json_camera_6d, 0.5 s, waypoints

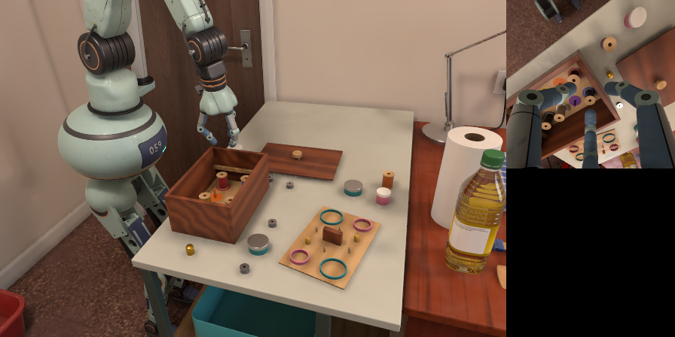R -75 -82 1066, 13 80 58, 98 -18 4, 46, tips 0 -31 147, 27 15 147, -27 15 147. Base. Camera 1426, -7 -85 -52
{"arm": {"position": [-0.075, -0.082, 1.066], "rotation": [-0.135, -0.566, 0.813, 0.983, -0.181, 0.036], "gripper": 0.046, "thumb": [0.000, -0.031, 0.147], "index": [0.027, 0.015, 0.147], "middle": [-0.027, 0.015, 0.147]}, "base": [0.000, 0.000, 0.000]}

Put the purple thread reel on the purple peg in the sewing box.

{"arm": {"position": [-0.078, -0.086, 1.159], "rotation": [-0.380, -0.575, 0.725, 0.921, -0.306, 0.240], "gripper": 0.046, "thumb": [0.000, -0.031, 0.147], "index": [0.026, 0.015, 0.147], "middle": [-0.027, 0.015, 0.147]}, "base": [0.000, 0.000, 0.000]}
